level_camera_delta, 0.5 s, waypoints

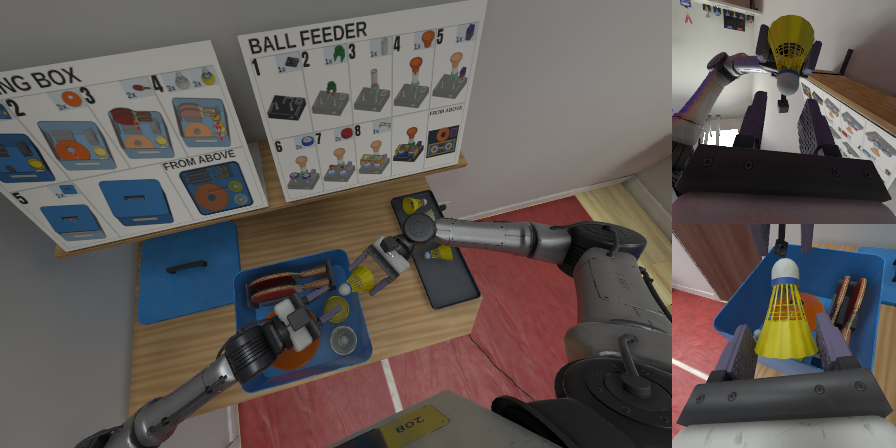R 66 595 115, -74 30 -60, -64 -8 76, 63. L -16 544 57, 81 22 55, -56 -1 83, 36. Base. Head -21 67. Camera 1654, 0 92 40, 100 0 0

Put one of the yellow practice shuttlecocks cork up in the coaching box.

R499499499500500500499 L537508527500503499500
